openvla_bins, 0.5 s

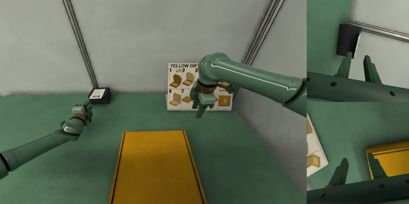R 189 39 518, 1 72 69, 4 69 -72, 45. L -376 19 693, -9 -52 85, -1 -85 -53, 27. Base. Head 0 38. Camera 527, 0 -79 -61

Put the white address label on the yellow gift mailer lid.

128 128 128 128 128 128 104 129 118 147 130 129 129 57 128 128 128 128 128
